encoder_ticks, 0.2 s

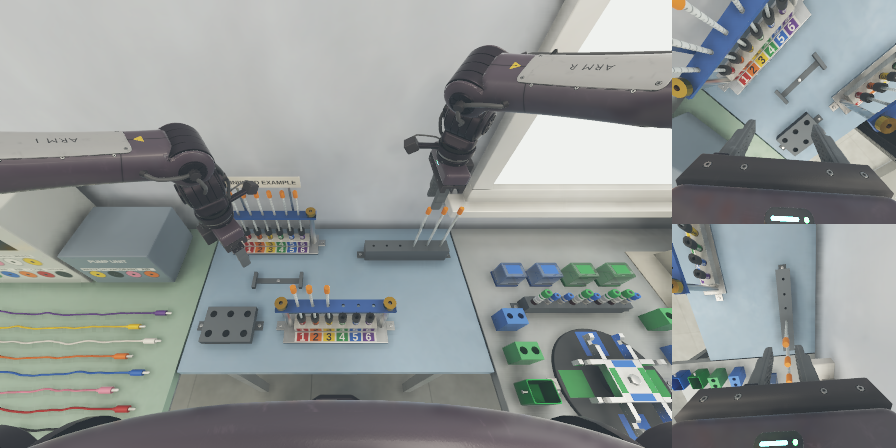R joints 116 31 -129 82 -68 25 48, 569 -233 1120, 0 0 -100, 100 0 0, 31. L joints 110 45 -127 103 -64 8 -83, 477 239 1041, 0 0 -100, -75 -66 0, 80. Torso joints 880. Base. Head 0 52. Camera 133 0 1584, 61 0 -79, 0 -100 0
3371,2399,575,2979,1274,2338,2596,31,3297,2555,599,3221,1315,2144,1105,80,880,0,0,2048,2048,2639

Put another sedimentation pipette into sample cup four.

3358,2398,570,2966,1285,2330,2588,31,3298,2555,599,3222,1315,2144,1106,80,880,0,0,2048,2048,2639
